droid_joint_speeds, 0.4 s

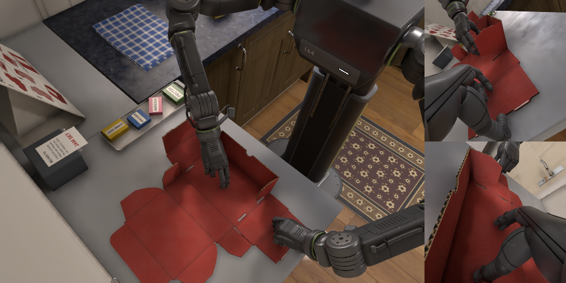R joints 93 34 -114 98 90 -29 -1, 520 -35 14, 2 2 -100, 43 90 2, 78, tips 12 -6 104, 20 86 105, 5 84 105, -8 34 56, -18 33 50. L joints 67 51 -78 77 120 -65 -76, 532 213 2, 0 -12 -99, -3 99 -12, 28, tips 13 -11 91, 13 -65 91, 6 -37 62, -8 -34 55, -18 -33 49. Torso joints 748. Base. Camera 886 275 841, -42 -39 -82, -70 71 2

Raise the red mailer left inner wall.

[0.00, 0.00, 0.00, 0.01, -0.01, 0.00, 0.01, 0.04, 0.000, 0.000, 0.000, 0.000, 0.000, 0.000, 0.002, 0.005, 0.000, 0.000, 0.000, 0.000, 0.000, 0.000, 0.000, 0.04, 0.02, 0.02, 0.06, -0.01, -0.02, 0.07, 0.84, 0.003, -0.001, -0.002, 0.000, 0.000, 0.000, 0.000, 0.000, 0.000, 0.000, 0.000, 0.000, 0.000, 0.000, 0.000, 0.000, 0.000, 0.000, 0.000]
